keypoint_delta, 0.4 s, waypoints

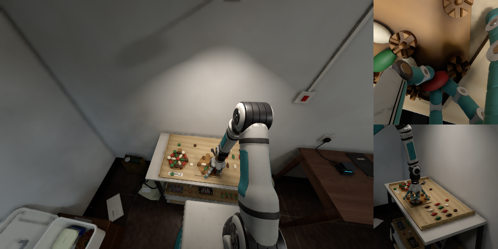R 222 915 426, 0 100 0, 80 0 -59, 17, tips 0 -17 146, 93 -30 143, 10 13 146, -9 13 146, -97 -32 142. Base. Camera 954, 0 71 70, 100 0 0

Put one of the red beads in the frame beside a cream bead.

R500502500512500492489500509t500509496i498500501m496492496r505492496l497499498
